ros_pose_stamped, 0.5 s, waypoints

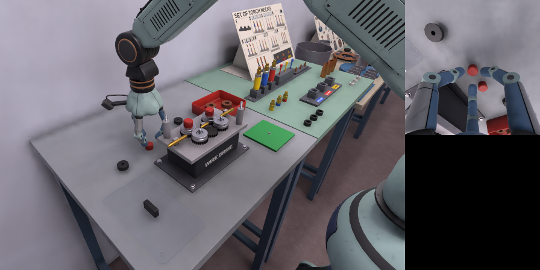R 562 166 43, 1 1 -100, 51 -86 0, 35, tips 0 -26 146, 22 13 146, -22 13 146. Base. Camera 68 484 467, 54 -60 -59, -73 -68 3
pose: {position: {x: 0.5621, y: 0.1659, z: 0.0426}, orientation: {x: -0.965, y: -0.262, z: -0.004, w: 0.001}}
gripper: {position: 0.0352}
thumb: {thumb_x: 0.0000, thumb_y: -0.0257, thumb_z: 0.1465}
index: {index_x: 0.0221, index_y: 0.0130, index_z: 0.1464}
middle: {middle_x: -0.0219, middle_y: 0.0129, middle_z: 0.1464}
base: {forward: 0.0000, left: 0.0000, turn_left: 0.000}

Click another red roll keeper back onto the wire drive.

pose: {position: {x: 0.5624, y: 0.1667, z: 0.0178}, orientation: {x: -0.965, y: -0.262, z: -0.004, w: 0.002}}
gripper: {position: 0.0355}
thumb: {thumb_x: 0.0000, thumb_y: -0.0260, thumb_z: 0.1465}
index: {index_x: 0.0224, index_y: 0.0131, index_z: 0.1465}
middle: {middle_x: -0.0229, middle_y: 0.0135, middle_z: 0.1467}
base: {forward: -0.0001, left: 0.0001, turn_left: 0.000}
